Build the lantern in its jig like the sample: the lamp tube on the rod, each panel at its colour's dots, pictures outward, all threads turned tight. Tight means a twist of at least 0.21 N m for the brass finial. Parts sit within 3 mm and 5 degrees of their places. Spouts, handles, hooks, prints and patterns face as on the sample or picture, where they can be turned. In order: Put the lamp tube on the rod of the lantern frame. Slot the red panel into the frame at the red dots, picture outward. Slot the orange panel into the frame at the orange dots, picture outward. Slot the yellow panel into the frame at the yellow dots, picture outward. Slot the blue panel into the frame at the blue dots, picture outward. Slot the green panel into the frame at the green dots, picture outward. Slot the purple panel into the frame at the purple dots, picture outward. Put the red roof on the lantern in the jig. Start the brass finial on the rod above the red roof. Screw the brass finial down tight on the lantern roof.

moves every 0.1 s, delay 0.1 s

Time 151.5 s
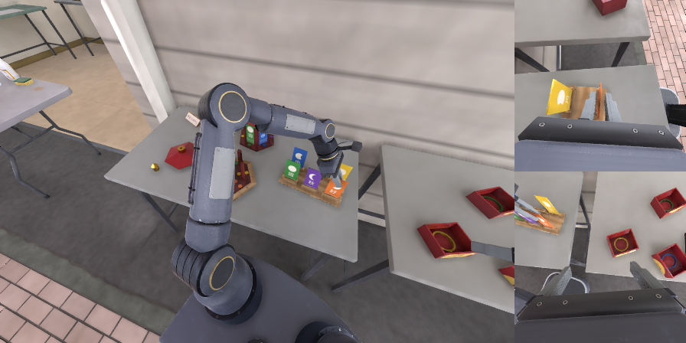C551 R628600281507586550599500485110e569533198 L575639350548584474453500412016e481555338

hold
hold
hold
L499485500
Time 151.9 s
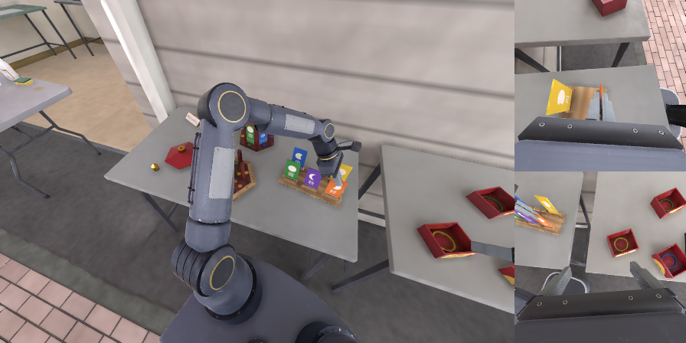C551 R628600281507586550599500485110e569533198 L575639350549584474453500412002e481555338

L498470500500499500500
L492458500501494501500
L483455502501487502500
L469458503501483502500
